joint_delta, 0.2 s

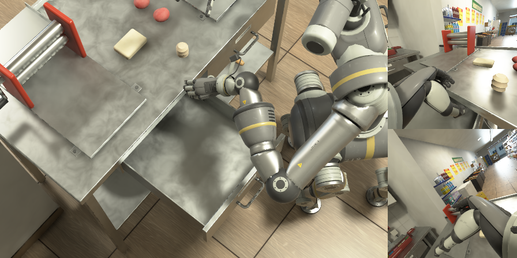R joints 85 39 -33 141 23 -89 126, 613 -90 486, 64 74 -21, 77 -63 12, 81, tips 13 -10 103, 18 89 104, 3 90 105, -11 90 102, -24 88 86. L joints 87 40 -75 128 21 -71 109, 617 -7 209, 22 -57 -79, -97 -18 -15, 53, tips 12 -7 105, 18 -72 106, 3 -72 105, -11 -72 102, -23 -74 92. Torso joints 162. Camera 655 848 1704, -1 -42 -91, -99 10 -4

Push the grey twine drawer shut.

R497500498499498502500500 L477593506553494519500499t500500500i500499500m500499500r500500500l500500500 T501
